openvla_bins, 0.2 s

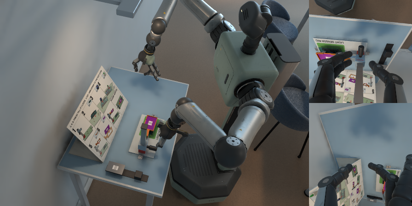R -76 -182 1529, -31 62 72, 92 38 7, 37, tips 0 -28 144, 23 103 129, 0 27 146, -23 103 129. L 26 179 1303, -34 53 77, -24 75 -62, 42, tips 0 30 145, 23 -28 147, 0 -29 147, -23 -98 133. Base. Camera 2037, 7 -63 -78

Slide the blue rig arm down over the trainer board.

128 128 128 128 128 128 75 128 128 128 128 128 128 128 128 128 128 128 128 134 117 113 128 128 128 91 128 128 128 128 128 128 128 128 128 128 128 128 128 128 128
